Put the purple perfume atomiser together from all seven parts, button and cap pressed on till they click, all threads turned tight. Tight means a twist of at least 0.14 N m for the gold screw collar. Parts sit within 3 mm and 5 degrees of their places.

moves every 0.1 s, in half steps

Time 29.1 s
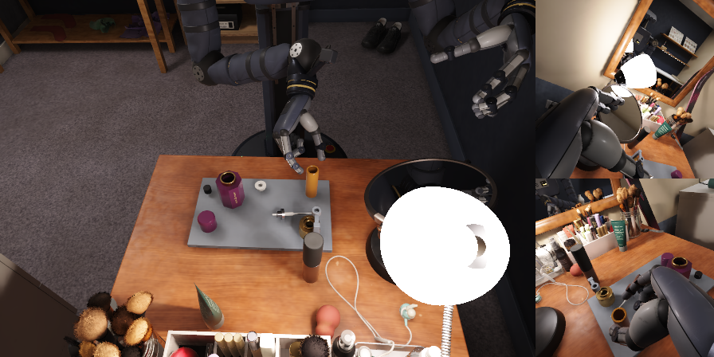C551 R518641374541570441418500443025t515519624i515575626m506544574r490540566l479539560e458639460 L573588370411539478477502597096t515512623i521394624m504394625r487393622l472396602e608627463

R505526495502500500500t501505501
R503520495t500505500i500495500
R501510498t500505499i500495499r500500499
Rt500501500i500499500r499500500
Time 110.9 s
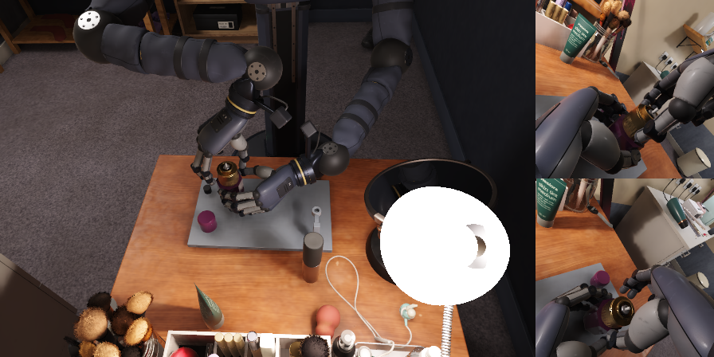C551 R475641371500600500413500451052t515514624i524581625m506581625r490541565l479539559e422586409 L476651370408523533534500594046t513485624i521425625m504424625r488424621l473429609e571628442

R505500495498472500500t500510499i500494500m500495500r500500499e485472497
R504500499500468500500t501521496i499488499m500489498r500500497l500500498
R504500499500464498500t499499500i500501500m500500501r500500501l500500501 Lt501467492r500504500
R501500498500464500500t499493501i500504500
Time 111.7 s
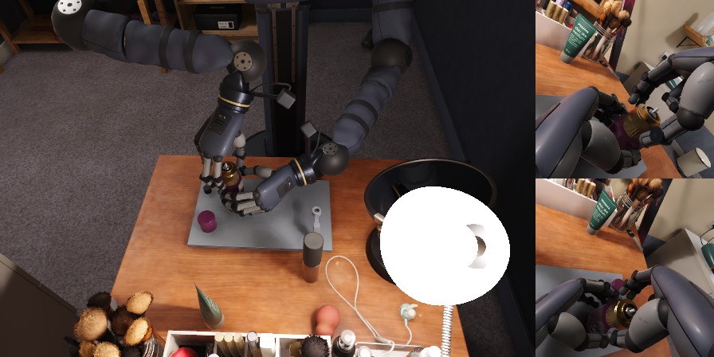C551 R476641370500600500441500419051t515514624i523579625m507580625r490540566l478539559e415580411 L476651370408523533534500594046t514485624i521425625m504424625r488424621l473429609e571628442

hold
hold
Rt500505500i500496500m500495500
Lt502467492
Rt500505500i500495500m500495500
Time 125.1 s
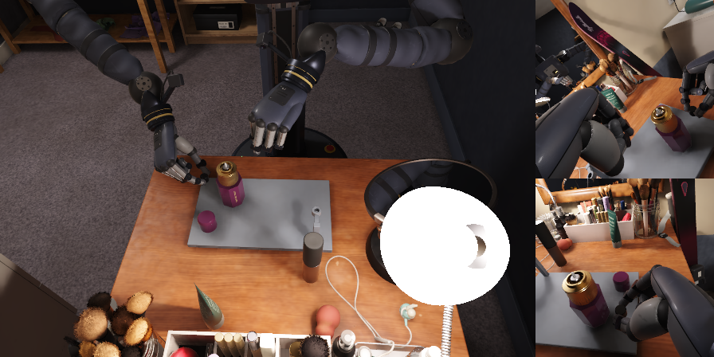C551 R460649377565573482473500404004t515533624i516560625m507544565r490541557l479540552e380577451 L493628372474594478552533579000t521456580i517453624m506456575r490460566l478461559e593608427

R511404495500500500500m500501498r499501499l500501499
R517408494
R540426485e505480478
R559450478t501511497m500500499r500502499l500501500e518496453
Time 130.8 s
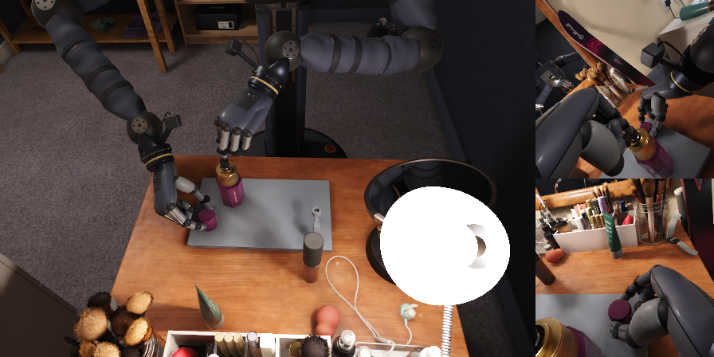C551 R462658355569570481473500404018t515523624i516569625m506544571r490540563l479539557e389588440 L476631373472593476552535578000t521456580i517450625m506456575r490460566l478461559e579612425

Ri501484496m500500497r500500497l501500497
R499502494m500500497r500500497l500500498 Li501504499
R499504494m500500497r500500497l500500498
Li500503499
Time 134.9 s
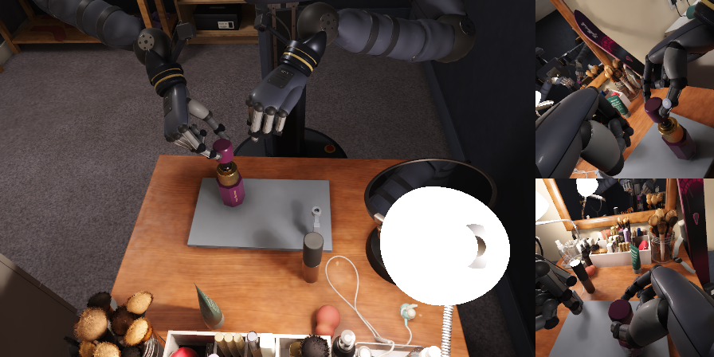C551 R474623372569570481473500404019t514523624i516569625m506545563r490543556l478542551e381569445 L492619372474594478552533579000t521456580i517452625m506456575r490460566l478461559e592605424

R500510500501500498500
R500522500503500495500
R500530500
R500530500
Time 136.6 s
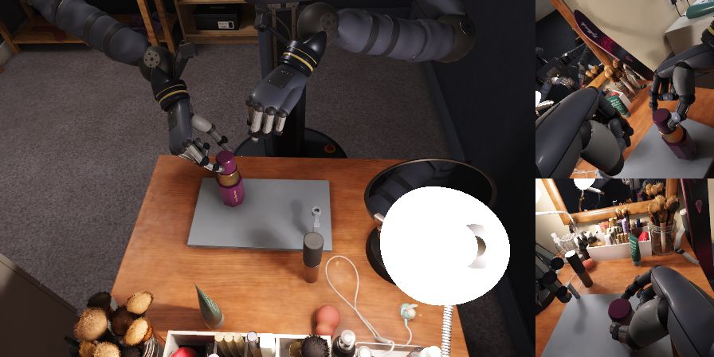C551 R474632372570569482473502404022t515521624i516572625m506545563r490543556l478542551e382573444 L492619372474594478552533579000t521456580i517452625m506456575r490460566l478461559e592605424

hold
Rt500498500i500502500m500499505r500500503l500499501
R498496500t500496500i499504500m500499506r500497506l501498505 L496500501
R482484504m500500506r500499504l500498504 L478504501
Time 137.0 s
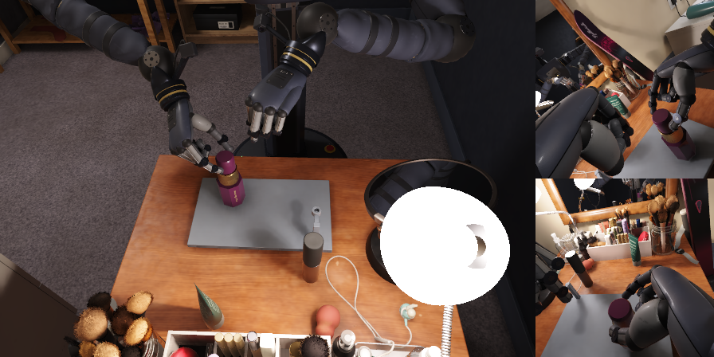C551 R474632372570569482473502404028t515517624i515577625m506544568r490541560l478540554e382573444 L492619372474594478552533579000t521456580i517452625m506456575r490460566l478461559e592605424

R463476509t501496500i500504500m500500506r500498505l501498505 L457508502
R440484516t500494500i500506500m500500505r500499505l501499504 L439508502
R429496521r500498503l501500504 L431512504e442502487
R436504517m500500502r500500502l500500502 L449520504
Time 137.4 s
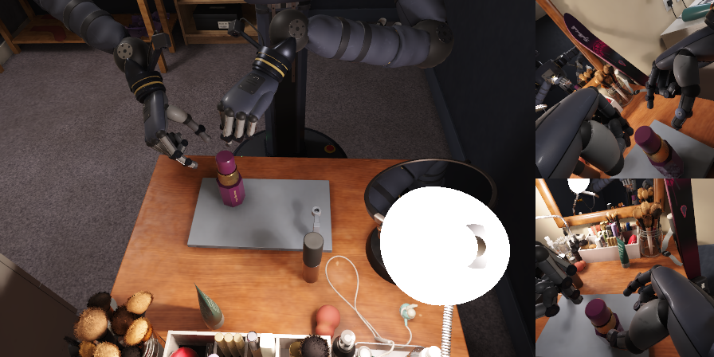C551 R461629375570569481473502404037t515511624i515583625m506544573r490540565l479539559e377567455 L478622373474594478553533579000t521456580i517452625m506456575r490460566l478461559e581606422

R453506511t500498500l500500501 L475522500
R479504507i500501500 L494516499
hold
R500500500
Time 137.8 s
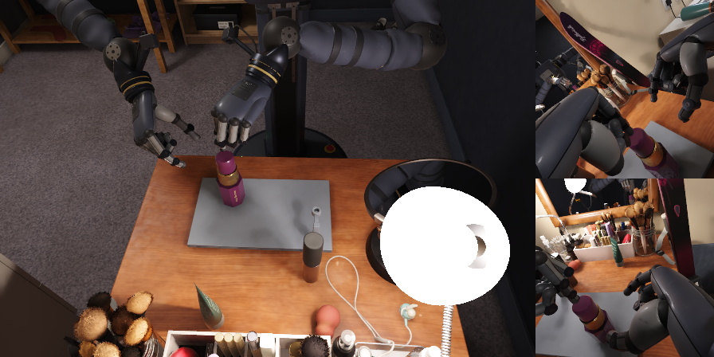C551 R456630377570569482473502404039t515510624i515584625m506544574r490540566l479539559e376565460 L477624373474594478552533579000t521456580i517452625m506456575r490460566l478461559e578608422

hold
L500502500
L502510500
L504516499
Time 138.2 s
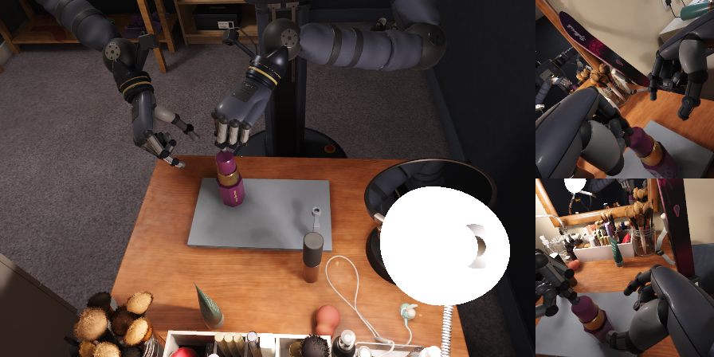C551 R456630377570569482473502404039t515510624i515584625m506544574r490540566l479539559e376565460 L477626373474594478552533579000t521456580i517452625m506456575r490460566l478461559e578608422

L502518501
L500516502
L500514500
L502516501
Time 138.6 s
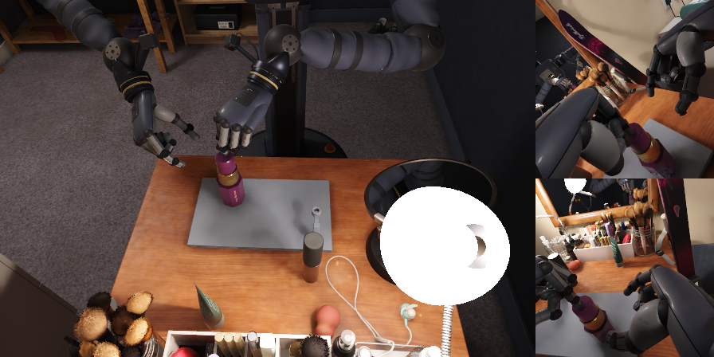C551 R456629377570569482473502404039t515510624i515584625m506544574r490540566l479539559e376565460 L477628373473594477552534578000t521456580i517452624m506456575r490460566l478461559e579610424

L502522501
L502528501
L502532500
L502536500
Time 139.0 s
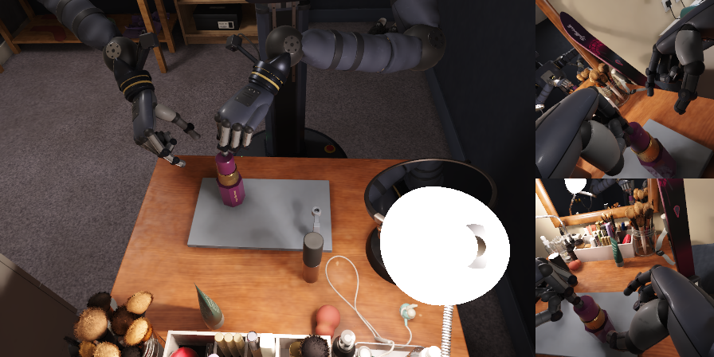C551 R456629377570569481473501404039t515510624i515584625m506544574r490540566l479539559e376565460 L477628373472593476552535578000t521456580i517450625m506456575r490460566l478461559e579610425

L504542499i500502499
L504544499
hold
L501546498i501507498
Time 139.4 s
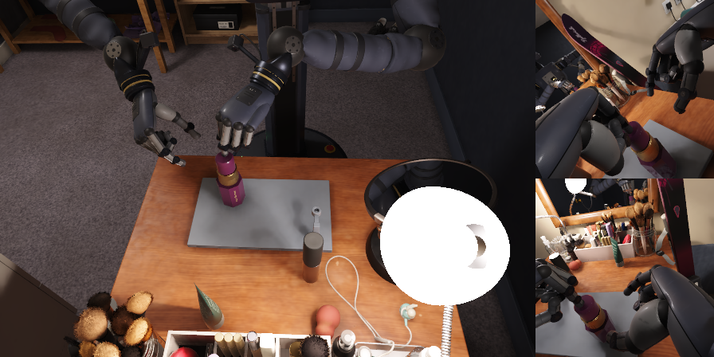C551 R456629377570569481473501404039t515510624i515584625m506544574r490540566l479539559e376565460 L477628374471593475552537577000t521456580i517449625m506456575r490460566l478461559e580611425

Li502509497
Li501507498
L501540496
L501522496
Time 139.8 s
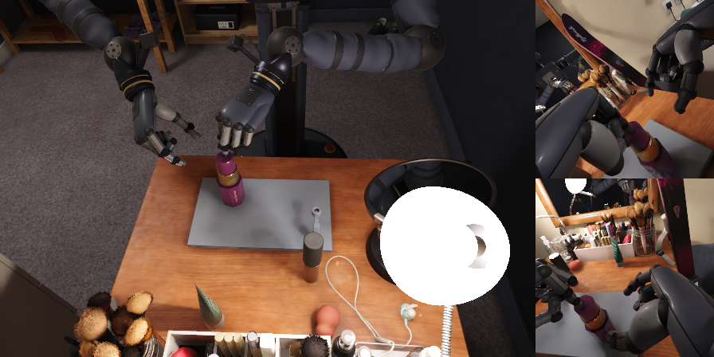C551 R456629377570569481473501404039t515510624i515584625m506544574r490540566l479539559e376565460 L477628374472593476552536578000t521456580i517450625m506456575r490460566l478461559e579611425

L501500498i501507498
L512476507i501507497e509482488
L526454525
L545454545i500501500
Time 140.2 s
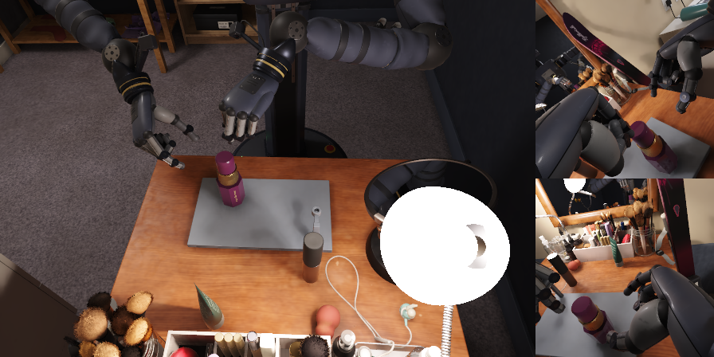C551 R456630376570569482473502404039t515510624i515584625m506544574r490540566l479539559e376566460 L481622377474594478552533579000t521456580i518456623m506456575r490460566l478461559e582608423

L556468557i499496502
L550482548
L534488533
L516494517
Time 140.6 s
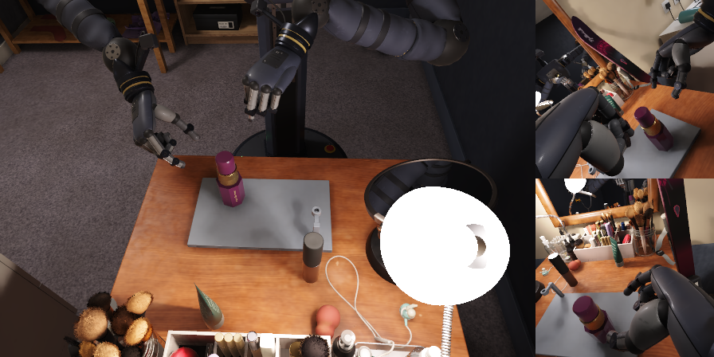C551 R456630377570569482473502404039t515510624i515584625m506544574r490540566l479539559e376565460 L491618386474594478552533579000t521456580i517454624m506456575r490460566l478461559e591609427

hold
hold
L500500500
hold
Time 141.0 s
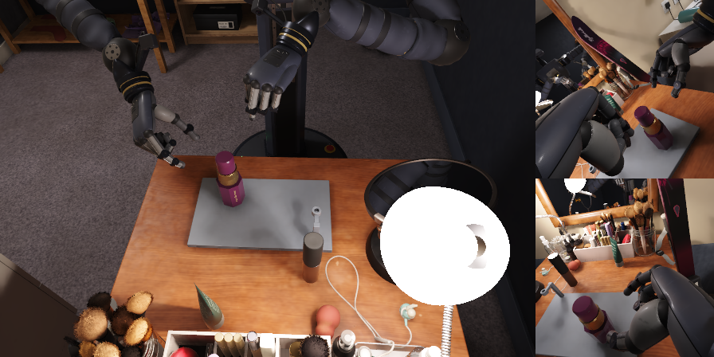C551 R456630377570569482473502404039t515510624i515584625m506544574r490540566l479539559e376565460 L491618387474594478552533579000t521456580i517454624m506456575r490460566l478461559e592609427

hold
hold
hold
hold
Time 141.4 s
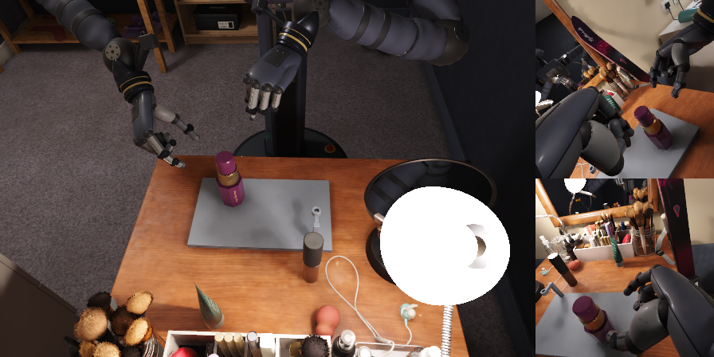C551 R456630377570569482473502404039t515510624i515584625m506544574r490540566l479539559e376565460 L491618387474594478552533579000t521456580i517454624m506456575r490460566l478461559e592609427

done
